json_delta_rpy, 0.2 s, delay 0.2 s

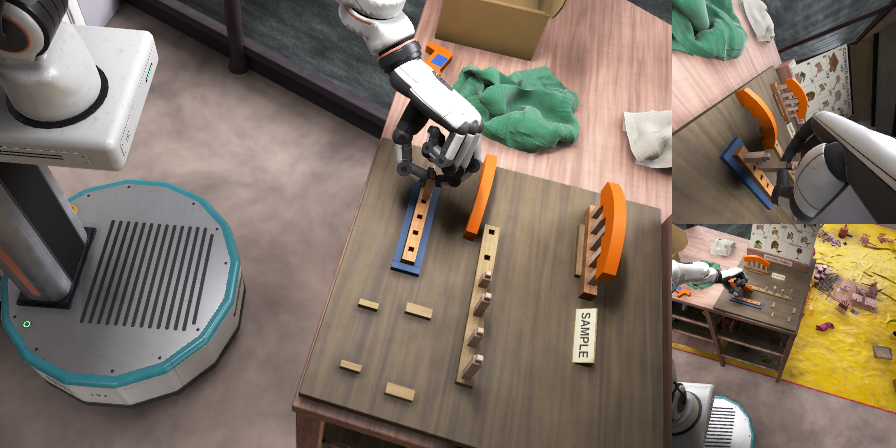R 708 -166 95, -6 -59 -81, 97 -23 9, 0, tips 24 50 154, 26 79 156, 9 64 89, -14 60 80, -31 59 73. Base. Camera 554 -720 838, 1 54 -84, 100 6 5

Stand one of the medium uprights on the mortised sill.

{"arm": {"position": {"x": -0.2, "y": 0.0, "z": -0.3}, "rotation": {"roll": -0.1, "pitch": 0.2, "yaw": -0.2}}}
